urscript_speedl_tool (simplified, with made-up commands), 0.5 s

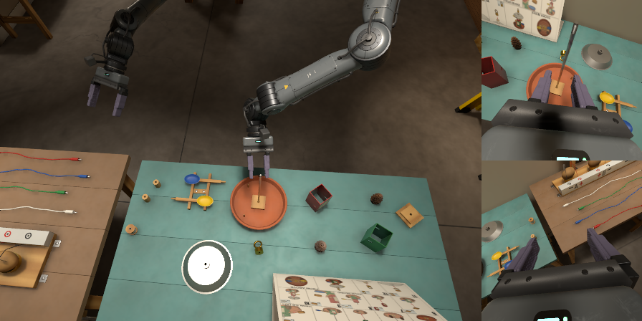R -476 726 602, -34 58 -74, -91 0 42, 94. L 36 825 397, 3 57 -82, -100 0 -4, 40. Base. Camera 995, -2 88 48, 100 3 0

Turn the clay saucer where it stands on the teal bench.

right: speedl(in_tool([0.000, 0.000, 0.000, 0.00, 0.00, 0.00]), a=5)
right: rq_move(0)
left: speedl(in_tool([0.042, 0.001, 0.061, 0.01, 0.00, 0.01]), a=5)
left: rq_move(147)
set_base([0.000, 0.000, 0.000])
